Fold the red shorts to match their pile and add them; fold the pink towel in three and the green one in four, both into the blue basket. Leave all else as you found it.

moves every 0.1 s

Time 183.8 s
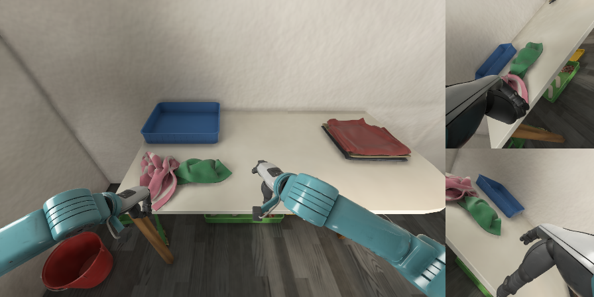C542 R531608322497598520487479597096t515488623i521606624m505607626e600594267 L444623310500600500478500402000t512456622i523452625m503447625e379583243 E500542

hold
Lm501501500
hold
Lm501502500
Lm500502499
Lm500502499
L500500502501500500500t501500500i501497501m500501499
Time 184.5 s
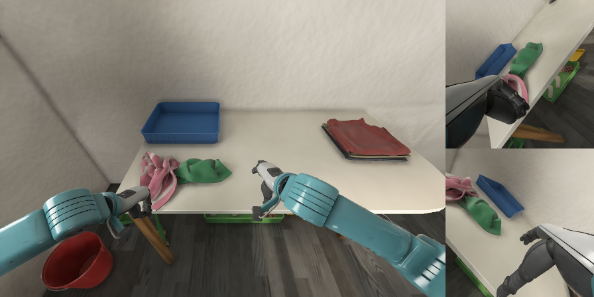C542 R531608322497598520487479597096t515488623i521606624m505607626e600594267 L444623310500600500478500402000t512456622i524452625m504447625e379583243 E500542

L500500506503499500500t501504501i501494502m500499500
L500501509504499499500t501508501i501492502m500497500
L500502510505499499500t500513501i501488502m500493500
L500502510505499499500t500507500i500492501m500496500
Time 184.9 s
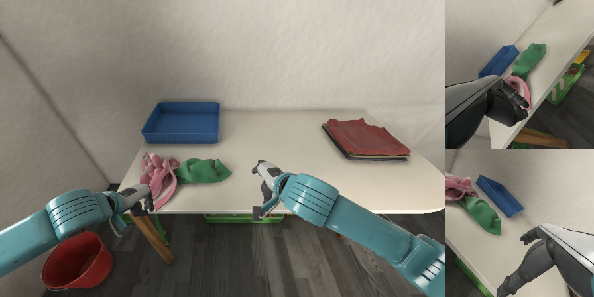C542 R531608322497598520487479597096t515488623i521606624m505607626e600594267 L444623313501600505479505402003t513463623i524446627m504444625e380584243 E500542

L500503509505499499500t500508500i500490500m500493500
L500503509506499499500t501502500i499492500m500498500
L500504508506499499500t501506501i499489500m500493500
L500505508505499499500t501502501i499496499m500497500
